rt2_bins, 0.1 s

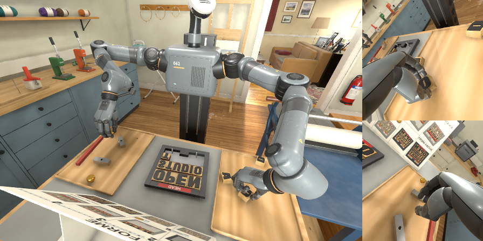R 505 -232 113, 0 0 -100, 100 9 0, 18, tips 17 30 123, 25 64 125, 6 64 125, -13 40 67. L 557 330 33, 0 0 -100, 57 82 0, 31, tips 17 -22 123, 26 -69 124, 6 -69 124, -13 -40 66. Base. Camera 945 201 538, -80 -23 -55, -29 96 2

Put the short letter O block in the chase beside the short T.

0 128 128 128 128 128 128 208 128 128 128 128 128 128 128 128 128 128 128 128 128 128 128 128 128 128 215 128 126 128 128 128 128 128 128 128 128 128 128 128 128 128
